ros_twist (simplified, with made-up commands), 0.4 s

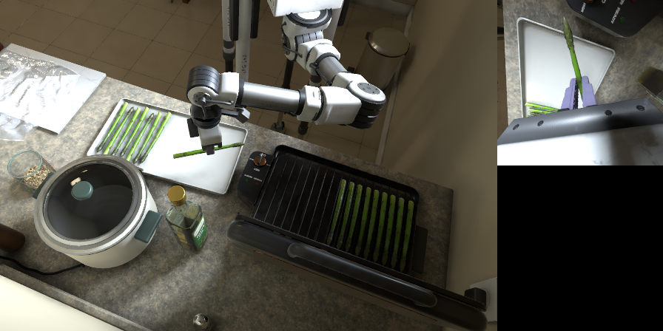R 535 -343 1018, 2 -2 -100, 100 2 2, 9. Base. Camera 1008 -377 1756, -47 14 -87, 24 97 3

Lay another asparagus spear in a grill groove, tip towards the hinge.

twist: {linear: {x: 0.151, y: 0.175, z: 0.013}, angular: {x: 0.02, y: -0.05, z: -1.73}}
gripper: {position: 0.008}
cmd_vel: {linear: {x: 0.000, y: 0.000}, angular: {z: 0.000}}
